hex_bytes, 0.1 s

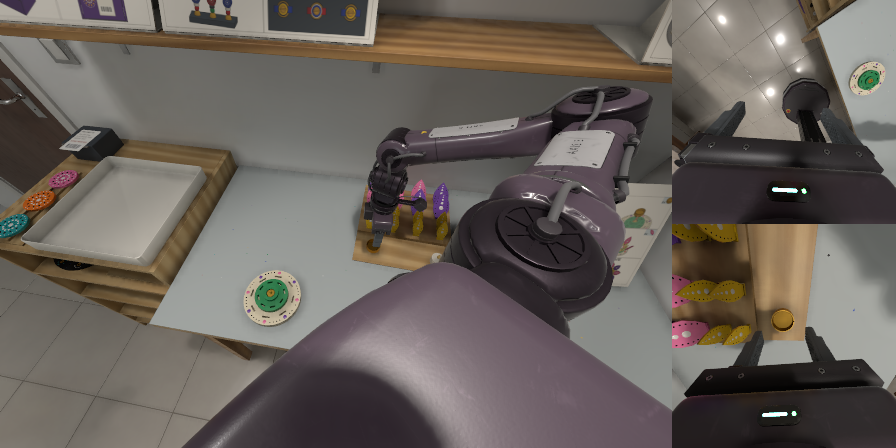R 118 618 423, 0 100 0, -10 0 -100, 60. L -461 294 -7, 0 100 0, 71 0 71, 110. Base. Head -45 54. Camera 716, 0 81 59, 100 0 0

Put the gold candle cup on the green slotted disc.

7FE7F88197FE80180E73A800800800800800800000800800800800800
